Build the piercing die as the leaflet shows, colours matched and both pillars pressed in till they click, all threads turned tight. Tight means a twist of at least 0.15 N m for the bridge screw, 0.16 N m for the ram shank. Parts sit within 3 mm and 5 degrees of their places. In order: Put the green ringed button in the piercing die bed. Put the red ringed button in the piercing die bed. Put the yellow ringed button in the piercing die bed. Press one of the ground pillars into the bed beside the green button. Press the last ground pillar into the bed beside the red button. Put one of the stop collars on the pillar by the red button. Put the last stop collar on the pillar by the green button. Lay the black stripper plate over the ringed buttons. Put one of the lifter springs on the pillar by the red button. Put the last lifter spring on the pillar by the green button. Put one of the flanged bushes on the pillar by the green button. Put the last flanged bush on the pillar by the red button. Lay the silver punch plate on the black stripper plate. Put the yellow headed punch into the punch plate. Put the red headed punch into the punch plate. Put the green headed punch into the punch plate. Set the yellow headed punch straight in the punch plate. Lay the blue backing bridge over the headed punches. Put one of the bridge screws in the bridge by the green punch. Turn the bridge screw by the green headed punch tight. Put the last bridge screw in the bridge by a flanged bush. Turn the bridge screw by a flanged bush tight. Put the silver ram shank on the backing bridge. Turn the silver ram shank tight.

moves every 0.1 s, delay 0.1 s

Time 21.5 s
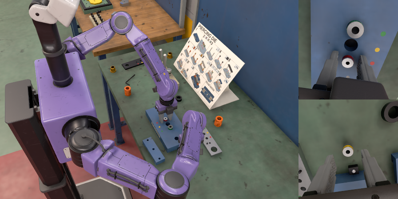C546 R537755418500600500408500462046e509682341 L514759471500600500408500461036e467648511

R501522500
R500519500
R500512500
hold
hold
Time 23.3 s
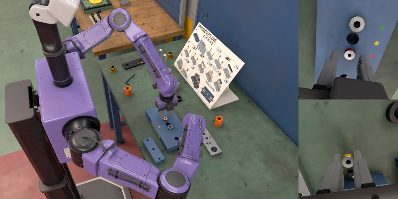C546 R537758419500600500408500461021e509683342 L514753473500600500408500460036e465645512

R487482528 L497470577500490500500e465485545
R482486540e511497530 L497474584500489500500e463490545
R476486553e514497543 L497476586500488500500e462494543
R470486566e515496556 L496475586501488500500e463497539
R466487574e514493566 L496475587501488501500
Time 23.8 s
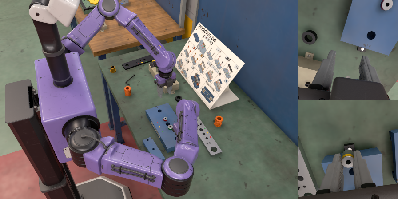C546 R531751433500600500408500461021e513680350 L514742502500600500415500448044e452639529

R465488576e510493571 L496475587500488501500
R466490574e505495569 L496476587500488501500
R473497559e500501557 L497476587500488500500
R481505542 L497476586501488500500e478506520
R489507522 L497478587501488500500
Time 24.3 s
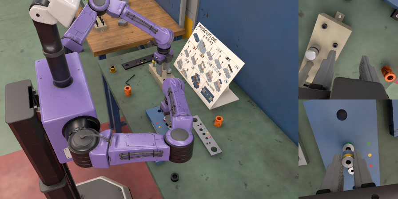C546 R519748460500600499408500461021e517678376 L513732536500600499424500435044e439641542

R495507509 L496480586501488500500
L497482586501488500500
L497484584501488500500
R500500500 L497488571500490500500
L497492554500492500500
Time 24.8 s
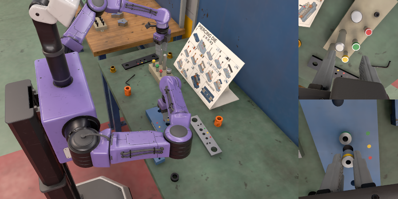C546 R517749464500600500408500461021e517680381 L512725569500600500435500424044e435645548

L499495532
L500497515501498500500
hold
hold
hold
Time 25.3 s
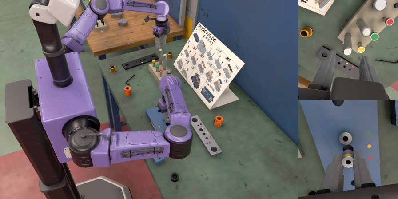C546 R517750464500600500408500461021e517680381 L512723580500600500440500420044e437649548

hold
R500507500
R500514500 L500500500
R500520499
R500521500
